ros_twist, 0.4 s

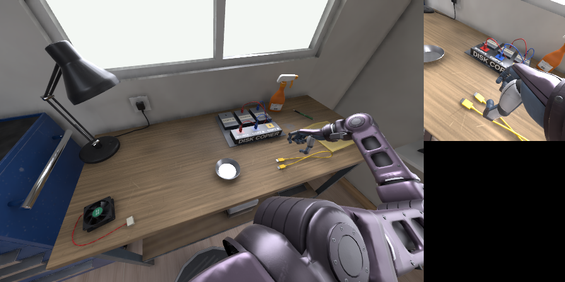R 200 -554 88, 8 38 -92, 97 -23 -1, 26, tips 13 13 91, 13 66 92, 5 37 62, -8 33 55, -18 33 50. Base. Head -39 46. Camera 111 -54 523, 54 -43 -72, -62 -78 0

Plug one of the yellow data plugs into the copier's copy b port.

twist: {linear: {x: -0.040, y: 0.010, z: -0.102}, angular: {x: 0.20, y: -0.07, z: -0.16}}
gripper: {position: 0.026}
thumb: {thumb_x: 0.000, thumb_y: 0.000, thumb_z: 0.000}
index: {index_x: 0.000, index_y: 0.000, index_z: 0.000}
middle: {middle_x: 0.000, middle_y: 0.000, middle_z: 0.000}
ring: {ring_x: 0.000, ring_y: 0.000, ring_z: 0.000}
little: {little_x: 0.000, little_y: 0.000, little_z: 0.000}
cmd_vel: {linear: {x: 0.000, y: 0.000}, angular: {z: 0.000}}
head: {pan: 0.00, tilt: 0.00}
